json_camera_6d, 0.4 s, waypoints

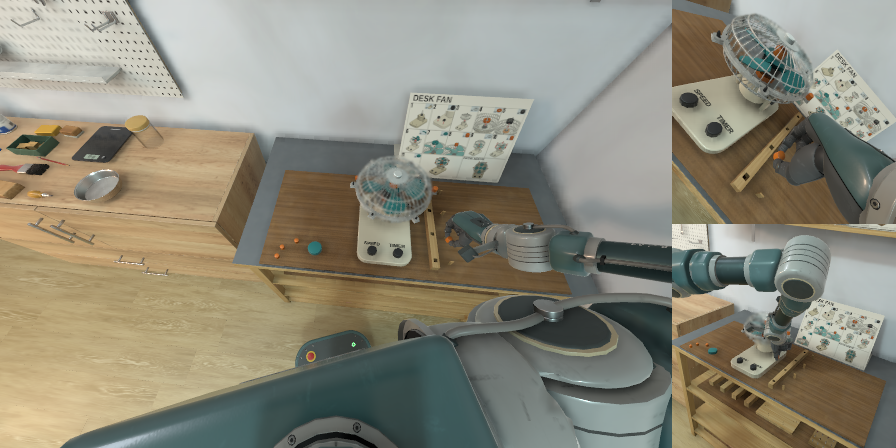R 323 41 631, 1 44 90, -21 -88 43, 2, tips 15 35 124, 16 59 125, 6 44 64, -10 41 57, -21 40 52. Base. Head -14 60. Camera 726, 0 -49 -87
{"arm": {"position": [0.323, 0.041, 0.631], "rotation": [-0.978, 0.192, -0.085, -0.210, -0.876, 0.435], "gripper": 0.002, "thumb": [0.015, 0.035, 0.124], "index": [0.016, 0.059, 0.125], "middle": [0.006, 0.044, 0.064], "ring": [-0.010, 0.041, 0.057], "little": [-0.021, 0.040, 0.052]}, "base": [0.000, 0.000, 0.000], "head": [-0.236, 1.052]}

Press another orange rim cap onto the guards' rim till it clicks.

{"arm": {"position": [0.249, -0.014, 0.587], "rotation": [-0.899, 0.388, -0.203, -0.438, -0.807, 0.398], "gripper": 0.000, "thumb": [0.016, 0.047, 0.120], "index": [0.018, 0.048, 0.121], "middle": [0.006, 0.045, 0.063], "ring": [-0.010, 0.043, 0.056], "little": [-0.021, 0.040, 0.052]}, "base": [0.000, 0.000, 0.000], "head": [-0.235, 1.052]}
